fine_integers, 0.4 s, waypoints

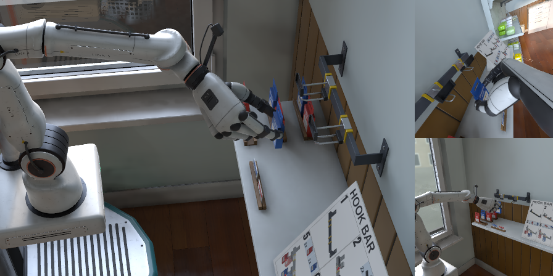R 616 -201 1017, 82 -5 -57, -7 -100 0, 30, tips 21 31 176, 21 101 178, 9 64 90, -14 60 80, -31 59 72. Base. Camera 275 -1226 2085, 12 68 -72, 98 -19 -1
61567,-20069,101682,27532,-914,14444,2993,2127,3134,17623,2135,10139,17764,900,6374,8968,-1401,6024,7966,-3102,5944,7208,0,0,0

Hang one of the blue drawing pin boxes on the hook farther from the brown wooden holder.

64789,-30495,102015,27374,-1048,14465,1445,2240,4803,17311,2281,8615,17473,902,6384,8969,-1421,6060,7953,-3046,5942,7192,21,11,-1
